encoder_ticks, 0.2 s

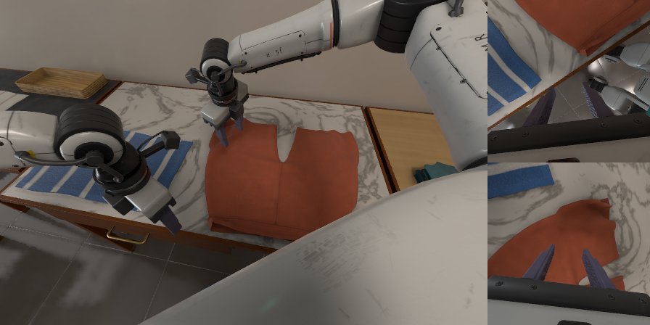R joints 107 28 -118 90 -90 71 33, 551 -184 270, 20 -15 -97, 44 -87 22, 64. L joints 107 23 -112 115 -81 70 26, 363 63 267, 0 0 -100, -88 -48 0, 62. Torso joints 367. Base. Head -25 52. Camera 138 -32 684, 56 -26 -79, -42 -91 0
3260,2363,700,3070,1028,2858,2429,64,3270,2307,772,3357,1126,2843,2344,62,367,0,0,2048,1763,2639

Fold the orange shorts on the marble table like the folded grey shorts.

3246,2345,699,3024,1010,2846,2502,64,3263,2278,777,3338,1128,2840,2389,61,367,0,0,2048,1763,2639
